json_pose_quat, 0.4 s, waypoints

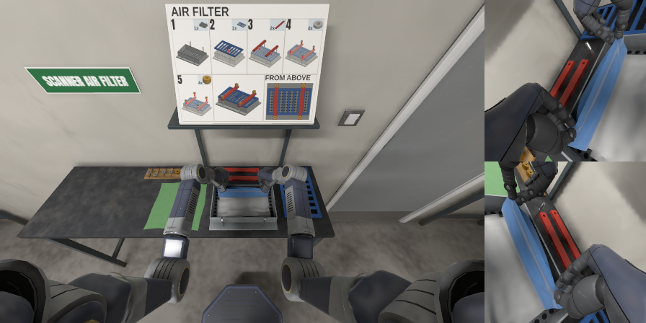R 553 -100 107, 0 0 -100, 82 58 0, 0, tips 17 34 123, 21 48 125, 4 45 124, -13 47 122, -28 49 109. L 553 90 108, 0 -1 -100, -82 57 0, 0, tips 16 -34 124, 21 -48 125, 4 -45 124, -13 -47 121, -28 -49 110. Base. Head 0 49. Camera 113 0 789, 66 0 -75, 0 -100 0
{"right": {"position": [0.553, -0.100, 0.107], "rotation": [0.002, -0.460, -0.888, 0.000], "gripper": 0.000, "thumb": [0.017, 0.034, 0.123], "index": [0.021, 0.048, 0.125], "middle": [0.004, 0.045, 0.124], "ring": [-0.013, 0.047, 0.122], "little": [-0.028, 0.049, 0.109]}, "left": {"position": [0.553, 0.090, 0.108], "rotation": [0.003, 0.462, -0.887, 0.002], "gripper": 0.000, "thumb": [0.016, -0.034, 0.124], "index": [0.021, -0.048, 0.125], "middle": [0.004, -0.045, 0.124], "ring": [-0.013, -0.047, 0.121], "little": [-0.028, -0.049, 0.110]}, "base": [0.000, 0.000, 0.000], "head": [0.001, 0.850]}

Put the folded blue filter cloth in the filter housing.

{"right": {"position": [0.513, -0.101, 0.070], "rotation": [0.001, -0.460, -0.888, 0.000], "thumb": [0.016, 0.045, 0.120], "index": [0.020, 0.040, 0.121], "middle": [0.005, 0.042, 0.123], "ring": [-0.013, 0.048, 0.122]}, "left": {"position": [0.512, 0.091, 0.070], "rotation": [0.002, 0.462, -0.887, 0.001], "thumb": [0.016, -0.046, 0.119], "index": [0.020, -0.039, 0.121], "middle": [0.004, -0.042, 0.123], "little": [-0.028, -0.050, 0.110]}}
